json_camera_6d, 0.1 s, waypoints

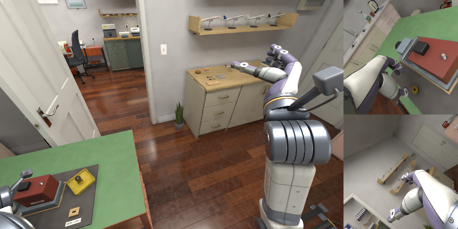R 210 -142 352, -42 -70 58, 90 -40 17, 96, tips 15 -12 123, 21 106 124, 4 106 125, -13 107 122, -28 104 102. L -613 384 540, -3 80 61, 99 12 -11, 42, tips 15 -18 124, 23 -75 126, 6 -75 125, -10 -40 66, -21 -39 60. Base. Camera 778, 0 -77 -63
{"right": {"position": [0.210, -0.142, 0.352], "rotation": [-0.112, -0.594, -0.797, 0.901, -0.398, 0.171], "gripper": 0.096, "thumb": [0.015, -0.012, 0.123], "index": [0.021, 0.106, 0.124], "middle": [0.004, 0.106, 0.125], "ring": [-0.013, 0.107, 0.122], "little": [-0.028, 0.104, 0.102]}, "left": {"position": [-0.613, 0.384, 0.540], "rotation": [0.157, -0.595, 0.788, 0.987, 0.118, -0.108], "gripper": 0.042, "thumb": [0.015, -0.018, 0.124], "index": [0.023, -0.075, 0.126], "middle": [0.006, -0.075, 0.125], "ring": [-0.010, -0.040, 0.066], "little": [-0.021, -0.039, 0.060]}, "base": [0.000, 0.000, 0.000]}

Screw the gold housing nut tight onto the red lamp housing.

{"right": {"position": [0.210, -0.142, 0.352], "rotation": [-0.111, -0.594, -0.797, 0.901, -0.399, 0.171], "gripper": 0.096, "thumb": [0.015, -0.012, 0.123], "index": [0.021, 0.106, 0.124], "middle": [0.004, 0.106, 0.125], "ring": [-0.013, 0.107, 0.122], "little": [-0.028, 0.104, 0.102]}, "left": {"position": [-0.611, 0.411, 0.546], "rotation": [0.071, -0.622, 0.779, 0.997, 0.053, -0.049], "gripper": 0.042, "thumb": [0.015, -0.018, 0.124], "index": [0.023, -0.076, 0.125], "middle": [0.006, -0.075, 0.125], "ring": [-0.010, -0.041, 0.066], "little": [-0.022, -0.039, 0.059]}, "base": [0.000, 0.000, 0.001]}
